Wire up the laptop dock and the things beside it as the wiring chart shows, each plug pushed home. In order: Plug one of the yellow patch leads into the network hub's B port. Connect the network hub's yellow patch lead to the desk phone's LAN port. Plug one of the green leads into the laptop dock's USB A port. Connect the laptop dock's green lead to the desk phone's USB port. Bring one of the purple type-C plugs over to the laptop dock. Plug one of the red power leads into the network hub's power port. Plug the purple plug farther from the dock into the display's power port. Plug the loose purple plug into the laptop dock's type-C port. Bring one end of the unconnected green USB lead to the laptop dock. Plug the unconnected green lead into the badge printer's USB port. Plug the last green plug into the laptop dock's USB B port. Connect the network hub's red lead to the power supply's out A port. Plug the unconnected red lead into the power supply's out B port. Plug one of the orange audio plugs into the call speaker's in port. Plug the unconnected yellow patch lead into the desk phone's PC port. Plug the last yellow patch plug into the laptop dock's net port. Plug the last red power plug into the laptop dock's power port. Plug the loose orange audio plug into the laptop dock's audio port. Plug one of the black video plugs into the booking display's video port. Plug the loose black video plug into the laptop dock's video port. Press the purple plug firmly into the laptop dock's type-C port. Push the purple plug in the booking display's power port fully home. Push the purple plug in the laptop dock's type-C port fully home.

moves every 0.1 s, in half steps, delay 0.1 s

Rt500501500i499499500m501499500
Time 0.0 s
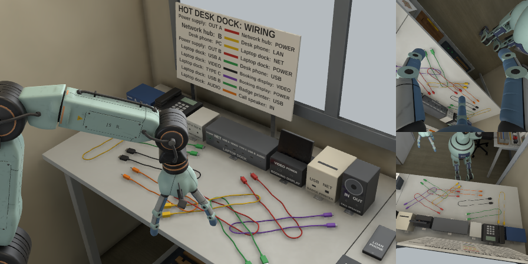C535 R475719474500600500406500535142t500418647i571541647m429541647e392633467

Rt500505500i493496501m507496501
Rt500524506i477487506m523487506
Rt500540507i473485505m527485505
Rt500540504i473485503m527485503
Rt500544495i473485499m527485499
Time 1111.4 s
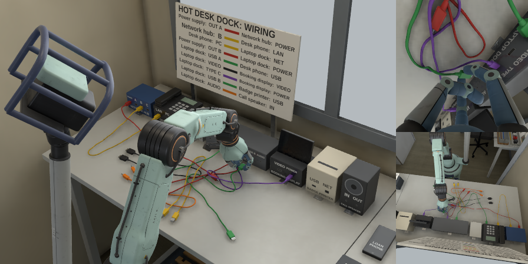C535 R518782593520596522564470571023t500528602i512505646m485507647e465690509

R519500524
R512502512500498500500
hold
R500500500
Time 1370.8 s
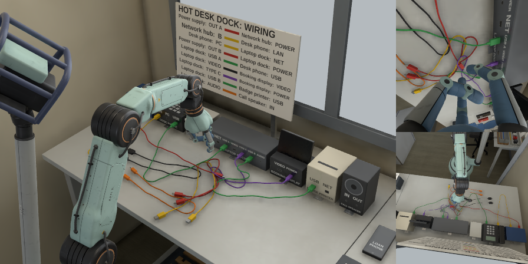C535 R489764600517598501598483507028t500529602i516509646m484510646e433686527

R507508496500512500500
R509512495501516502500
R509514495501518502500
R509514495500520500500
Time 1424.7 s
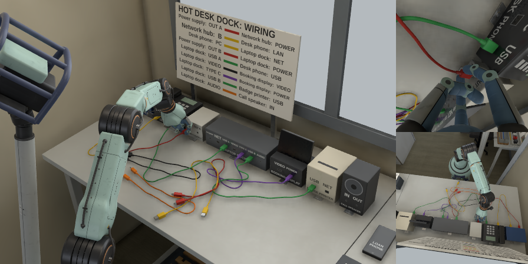C535 R468782649527593526562462569019t500529602i512504647m489503646e430702551

R510500497500480500500
R504500500502496499500
R499500505502512499500
R495502507500520500500
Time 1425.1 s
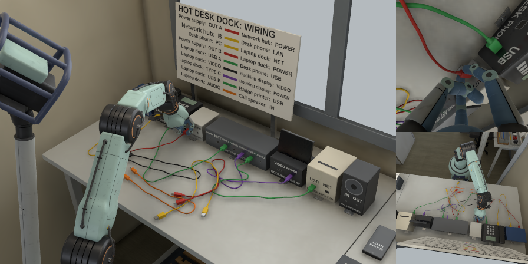C535 R469782648524592530553462575019t500528602i512503647m489503646e431701549

R493502508500520500500
R493500508500520500500
R495500507500520500500
R500502504502504499500
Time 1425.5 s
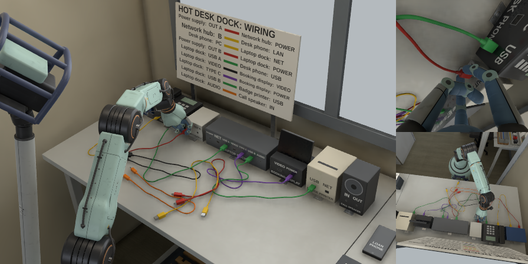C535 R467782650528592526564462567019t500529602i512503647m489503646e430702552

R505502497500486500500
R509500495500480500500
R507500496500484500500
hold
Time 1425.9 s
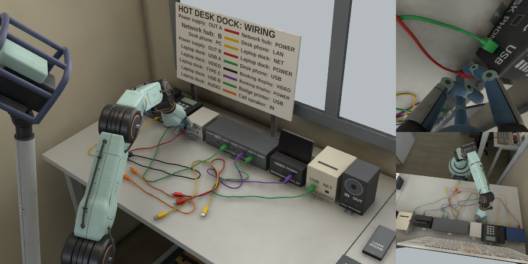C535 R468782649527592528561461570019t500529602i512503647m489502646e430702551

R503500501500502500500
hold
hold
hold
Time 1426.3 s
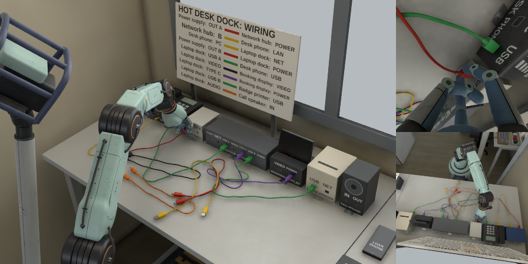C535 R468782649527592528559462571019t500529602i512503647m489502646e430701551

R504502500502494499500
R506502499502488499500
R508500498500484500500
R509500499499486498500
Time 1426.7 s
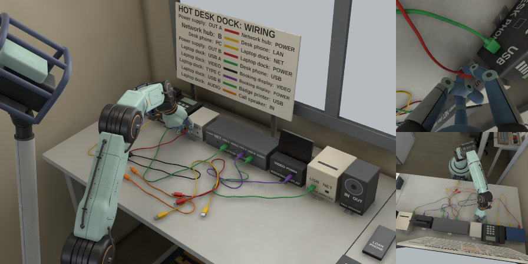C535 R468782649525592530555461574019t500529602i512503647m489502646e431701550

R504500502502500499500
R499500505502514499500
R495502507502520499500
R494502510502522499500
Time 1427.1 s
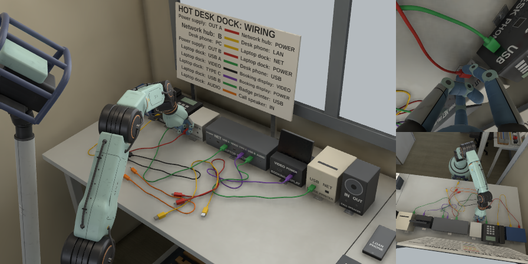C535 R468782649527592530557460572018t500528602i512502647m489502646e431701550

R496500509500522500500
R496500509500518500500
R501502506502504499500
R507502500502488499500
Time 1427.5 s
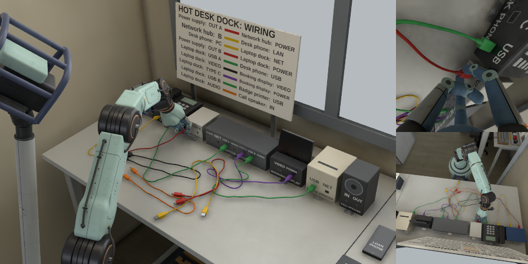C535 R467782650531592526566460564018t500529602i512503647m489501646e429703552

R510500497501480497500
R511500496501478497500
R511500496502478499500
R511502498500482500500
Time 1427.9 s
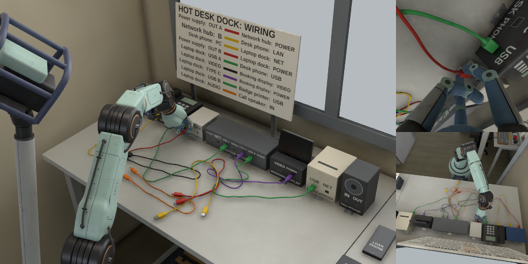C535 R468782649527591531555459572018t500529602i512502646m489501645e430701550

R506502503500496500500
R500500507502512499500
R496500509502520499500
R496502509500522500500
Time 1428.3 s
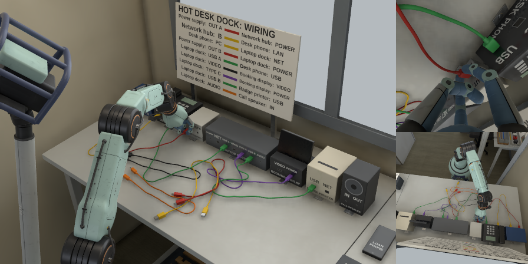C535 R469782650528591531556458571018t500529602i512502646m489501645e430700549

R496502509500522500500
R496500509502518499500
R502500503502502499500
R509502499500488500500
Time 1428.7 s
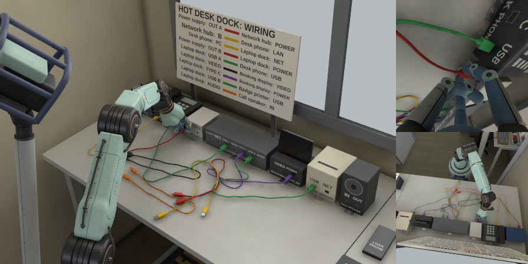C535 R467782651532591527565458563018t500529602i512502646m489500645e429702552

R510502497500482500500
R510500497500482500500
R507500500500492500500i495504500m503506501
R504502502500502500500i492507500m505511502
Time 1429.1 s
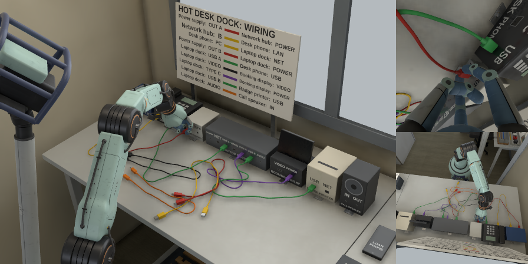C535 R468782650528591531557458571018t500528602i512502646m489500645e430701550

R502502503i489511500m508515503
R501502502500502500500i485509497m512514500
Ri483504494m516507496
Ri482496491m518499492
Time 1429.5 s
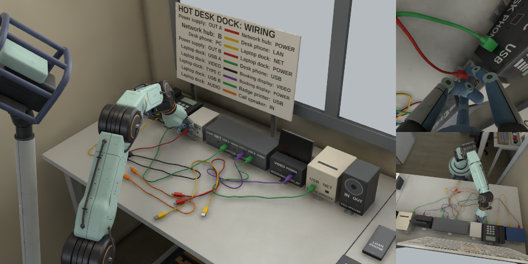C535 R469782650529591530559458569027t500529602i510512649m487515652e430701550

hold
hold
R499500503
hold
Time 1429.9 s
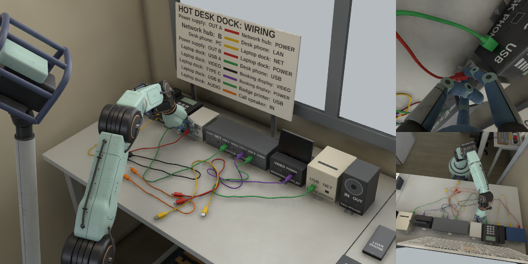C535 R469782650529591530559458569025t500529602i508509648m486516651e430701550

Ri501495499
Ri502492498
Ri501493497
Ri494498495
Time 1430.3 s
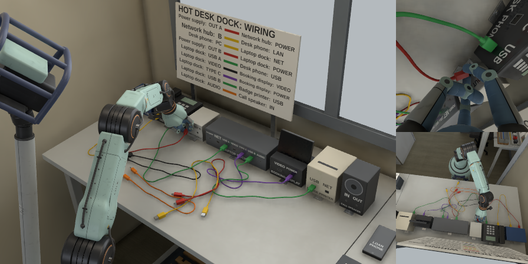C535 R469782650529591530559458569024t500529602i514500647m495516648e430701551

Ri488505495m510498495
Ri483512496m511499495
hold
Ri495512504
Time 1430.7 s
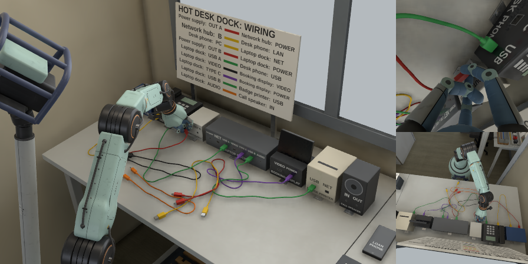C535 R468783650529591530559458569022t500528602i510499644m498519647e430701551

Ri494517504
Ri494520504
Ri492520501
Ri488517498
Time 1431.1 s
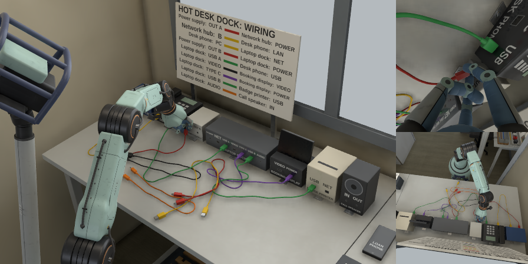C535 R468783650529591530559458569026t500529602i515503650m498520647e430701551

Ri484514493
hold
hold
hold
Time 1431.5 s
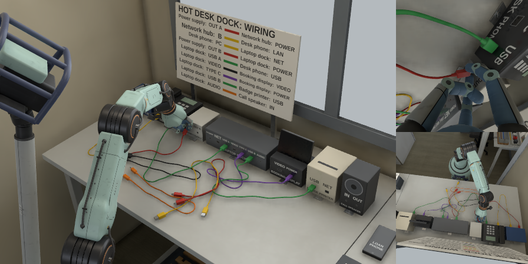C535 R468783650529591530559458569028t500528602i516506649m498520647e430701551

hold
hold
hold
hold
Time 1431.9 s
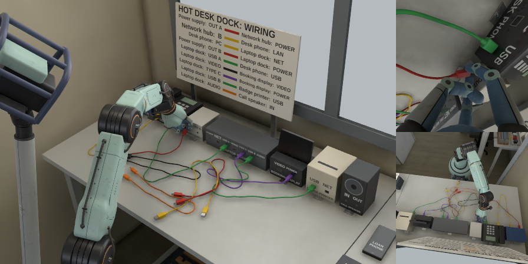C535 R468783650529591530559458569028t500529602i516506649m498520647e430701551

hold
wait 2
R501500497499500503500
R495500491499498505500
R493502488499498505500
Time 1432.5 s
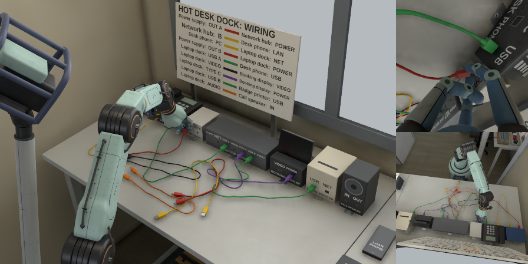C535 R468783650528591530559459570029t500529602i516507649m498521648e430701550

R491506484497500506500
R490508483495504507500i487509496m512488494
R490508483492508507500i489509497m512486494
R488510484492512507500i491507497
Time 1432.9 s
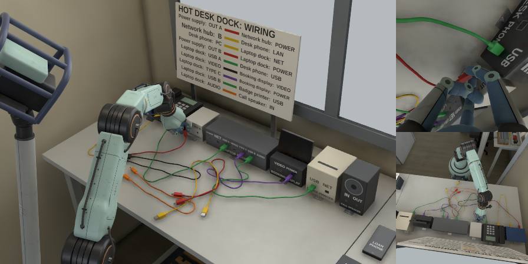C535 R466784646524593528561464570032t500529602i512509648m497528648e430700549

R488512484492516507500i493505497
R489512485491516508500i494504497m511486494
R491512489492516509500i495504497
R492512491493516508500
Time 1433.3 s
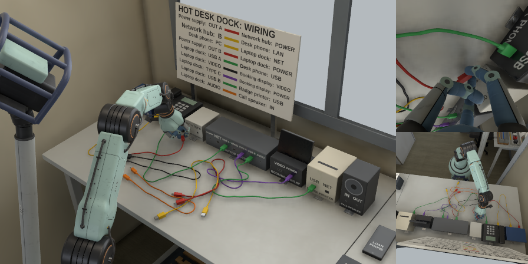C535 R463786643521596520570471565030t500529602i512507647m497526648e430701550

R493510492492512507500
R495504496496506505500
hold
hold
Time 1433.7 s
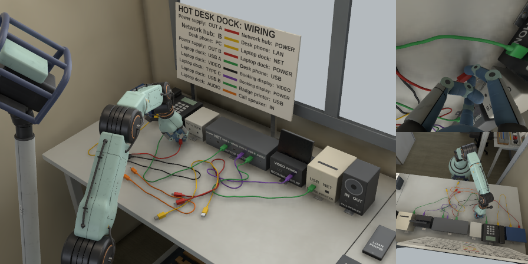C535 R462788641518597514577478560029t500528602i513506646m498525648e430702552

hold
Ri512507499m492505500
Ri511506498m487507500
Ri511506497m487507500
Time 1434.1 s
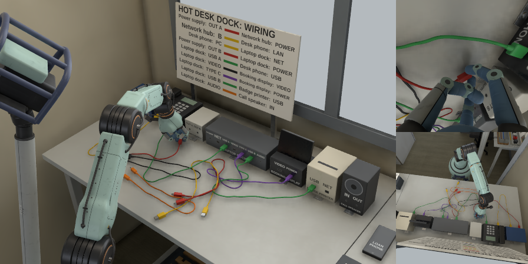C535 R462788641517598514577478560034t500528602i517509645m495527647e430702552

Ri506504500m491500501
Ri500501502m495489500
Ri496499503m497485500
Rm498487499
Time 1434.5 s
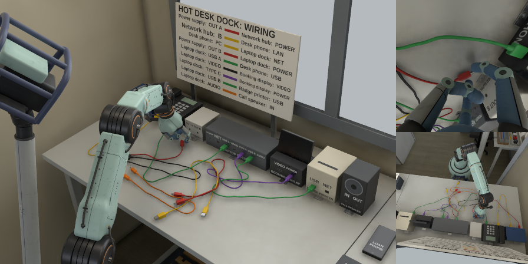C535 R462788641517598514577478560041t500529602i524513645m483524648e430702552

Rm498491499
Rm498490498
Rm498490498
Rm499492498
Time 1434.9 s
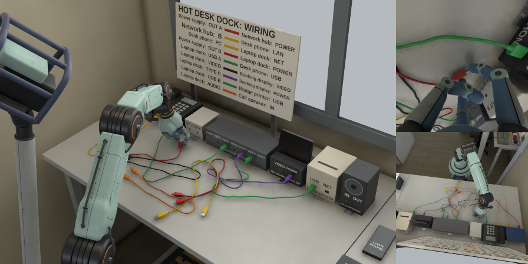C535 R462788641517598514577478560033t500529602i521512646m481510646e430702552

Rm500498500
Rm502506501
Rm503513503
Rm502508501
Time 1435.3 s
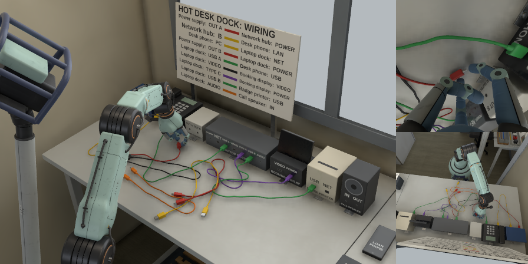C535 R462788641517598514577478560033t500529602i520512646m481510646e430702552

Rm499501500
Rm498496499
Ri499500501
hold
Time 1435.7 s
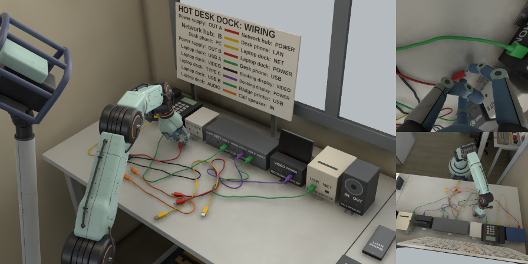C535 R462788641517598514577478560034t500529602i520512646m481513647e430702552

hold
hold
hold
R502488499500496500500
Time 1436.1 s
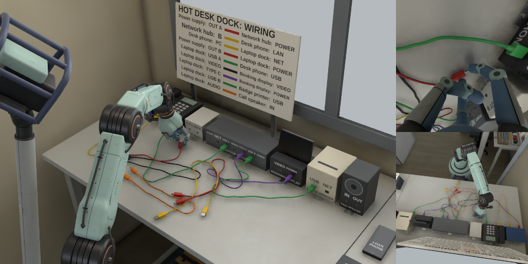C535 R462788641517598514577478560033t500528602i520512647m481512647e430702552

R503478498500484500500
R505478497499456498500
R507486496499432498500
R506492494500426500500
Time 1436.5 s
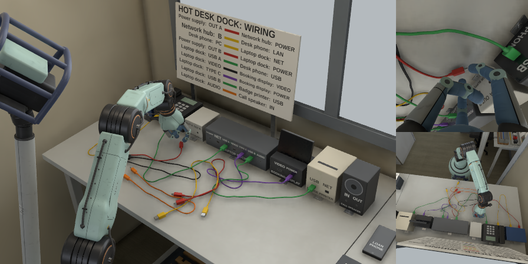C535 R462784641514597517561478576033t500529602i520512647m481512647e431701550

R507492496500434500500
R507494496500454500500
R505496497500472500500
R502496496
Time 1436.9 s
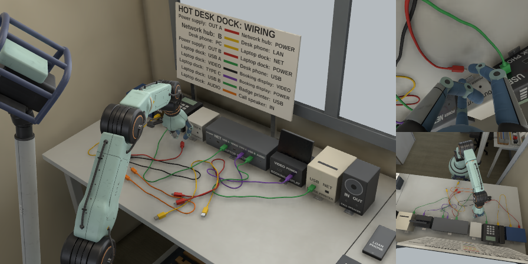C535 R464783640506597522524477594033t500528602i520512647m480512647e433699547

R502498499
R500500500500500500500
hold
Ri497498500m503498500
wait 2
